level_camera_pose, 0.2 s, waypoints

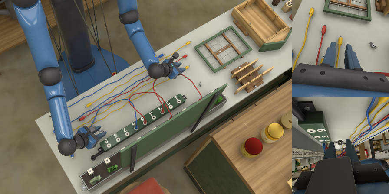R -126 1543 439, 55 67 50, -70 5 71, 29. L 269 1563 796, 64 64 42, 55 0 -83, 26. Base. Camera 1620, 5 93 37, 100 -6 0
R468886360555567550430505571029 L567891449564564542555500417026 B500500500

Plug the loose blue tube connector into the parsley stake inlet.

R471884359546574548422507563027
